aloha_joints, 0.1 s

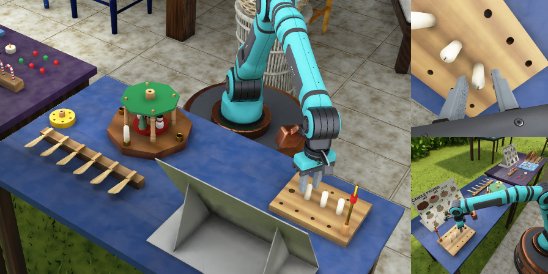R joints -42 26 77 0 77 163, 697 563 69, 0 0 -100, 86 -52 0, 34. Camera 1942 958 1230, -67 -40 -62, -54 84 5
[-0.725, 0.453, 1.340, -0.001, 1.345, 2.841, 0.31]

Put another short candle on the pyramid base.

[-0.725, 0.450, 1.352, -0.001, 1.329, 2.841, 0.00]
